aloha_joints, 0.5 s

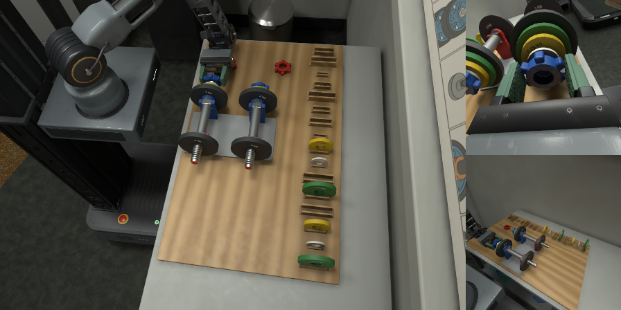R joints -46 69 93 -43 104 -6, 360 132 95, -4 -100 1, -99 4 -10, 57. Torso joints 541. Base. Camera 575 -585 1006, -12 45 -89, 99 12 -7
[-0.805, 1.207, 1.621, -0.755, 1.810, -0.112, 0.61, 0.541, 0.000, 0.000, 0.000]

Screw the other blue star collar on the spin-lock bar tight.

[-0.805, 1.198, 1.634, -0.758, 1.794, 0.954, 0.50, 0.541, 0.000, 0.000, 0.000]
